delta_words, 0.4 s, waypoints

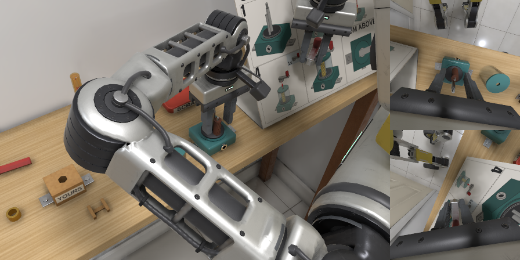R 253 465 656, 0 100 0, -96 0 28, 23. L 52 539 532, 0 100 0, -82 0 -58, 43. Base. Camera 606, 1 73 69, 100 -1 0

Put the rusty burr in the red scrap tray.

R right 0 close 23 L up 1 close 43 B500500500
